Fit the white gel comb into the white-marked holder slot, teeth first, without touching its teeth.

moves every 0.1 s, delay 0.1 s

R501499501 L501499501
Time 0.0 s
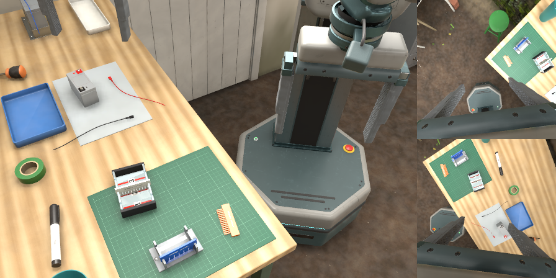C548 R442599406500600500401500515128e441530492 L544609350500600500401500515128e625555374

R501500501 L502501501
R501505501e500507497 L501506501e497508501
R502512501e500514497 L502513501e497516501
R502521501e500523497 L501521501e497524501
R501528501e499528497 L501528501e497529500
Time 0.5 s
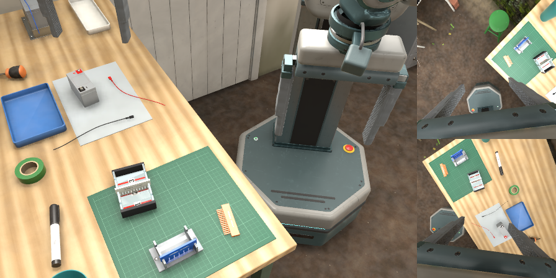C548 R442601406500600500401500515128e440532492 L544611350500600500401500515128e625557374

R501532501e499529497 L501532501e498531500
R501531501e499529497 L501531501e498531500
R502528501e500528497 L502528501e498530500
R502526501e500528498 L502526501e498529500
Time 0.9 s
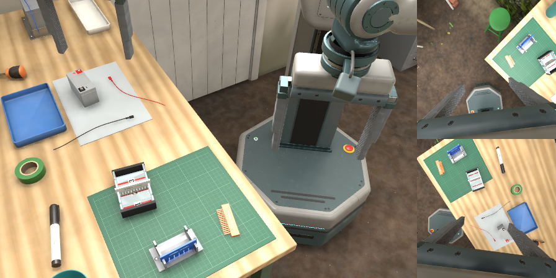C548 R442611406500600500401500515128e440541492 L544620350500600500401500515128e625566373

R501526502e500528498 L502526501e498529500
R501526501e500528498 L501527501e497529501
R501528501e500529497 L501528501e497530501
R501528501e500529497 L501528501e497530501
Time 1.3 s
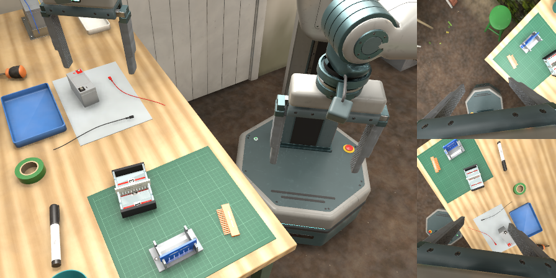C548 R442620406500600500401500515128e440550492 L544629350500600500401500515128e626575373

R501527501e500529497 L501527501e497530501
R501526501e500528498 L501527501e497530501
R501526501e500528498 L501527501e497529501
R501524501e501527498 L501525501e497528501
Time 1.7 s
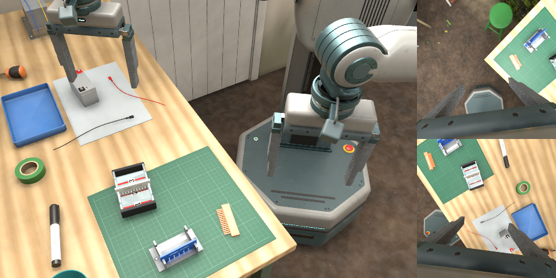C548 R442629406500600500401500515128e440559492 L544639350500600500401500515128e625584373

R501519501e502524498 L501519501e497524502
R501511501 L501511501
hold
hold
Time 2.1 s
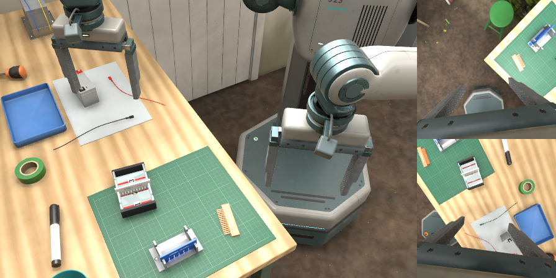C548 R442637406500600500401500515128e441567492 L544646350500600500401500515128e625592374

hold
hold
hold
hold
R503500497499503501460
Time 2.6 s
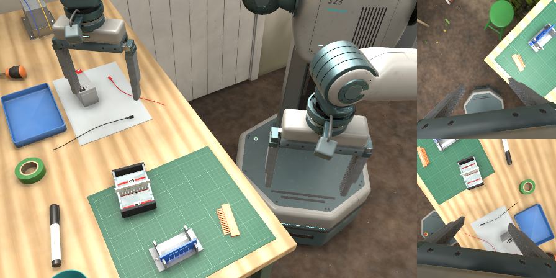C548 R442637406500600500401500515128e441568492 L544646350500600500401500515128e625592374

R505500493499507501460
R507501485497512502460
R509502479497517503460
R511504474496521504460
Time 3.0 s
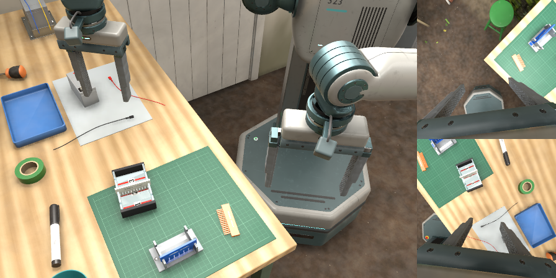C548 R443637404499600499402499521080e442566490 L544646350500600500401500515128e625592374

R511504471495523504472
R512504470495524504500
R512504469494524504500
R512504469494524504500
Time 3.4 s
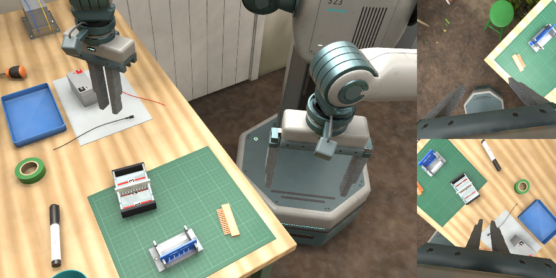C548 R446639395494600496410496544022e446560483 L544646350500600500401500515128e625592374

R512504469494524504500
R511504470494524504500
R512504470494524504500
R512504470494524504500e515494466
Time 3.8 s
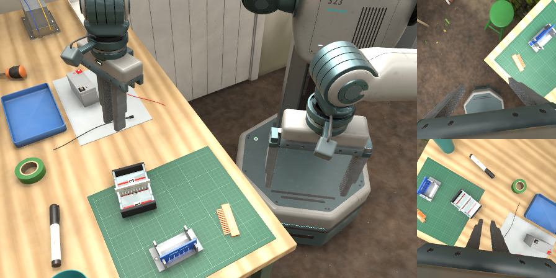C548 R449641385487599493425496566022e452553473 L544646350500600500401500515128e625592374

R512505470495524503500e512499465
R512507470495523503500e509504464
R511510470495523503500e509507462
R512515471495521504500e505514463
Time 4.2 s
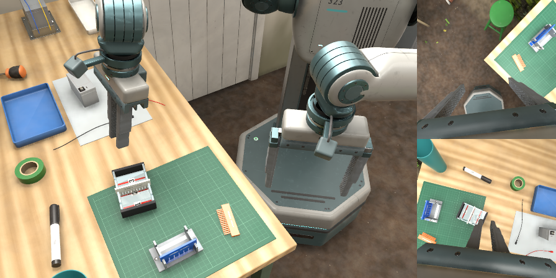C548 R452642375481598492446497584022e457551462 L544646350500600500401500515128e625592374

R512521473496518503500e500522464
R509526478497512502500e494527470
R506528485498507501500e494525476
R504524491
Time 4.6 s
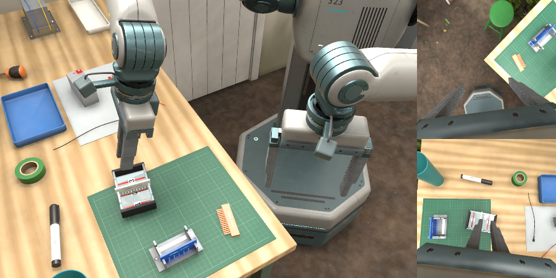C548 R456649366476597492465499594022e457556451 L544646350500600500401500515128e625592374

R504517495
R503509498
hold
hold
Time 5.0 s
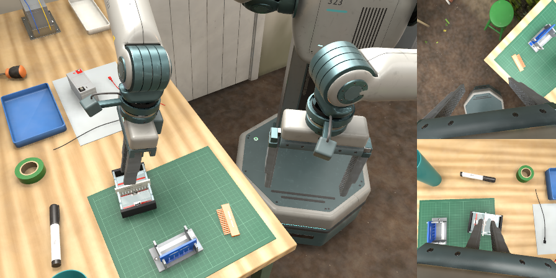C548 R457656363476597492468500595022e456561447 L544646350500600500401500515128e625592374

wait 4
R502498501
R502497502
hold
hold
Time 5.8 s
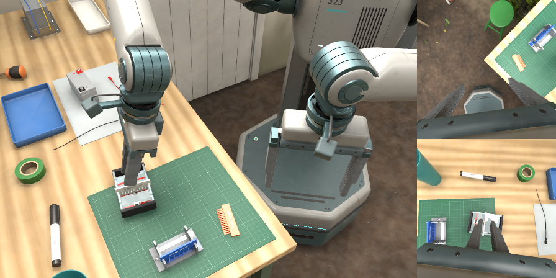C548 R457656363476597492468500595022e456561447 L544646350500600500401500515128e625592374

hold
R502504500
R502509499
R502514498
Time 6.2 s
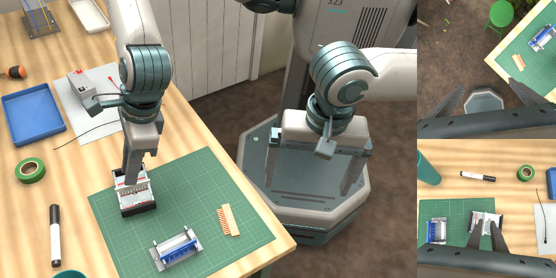C548 R457656363476597492468500595022e456561447 L544646350500600500401500515128e625592374

R502515498
R502513499500499500500
R502509500
R502505500
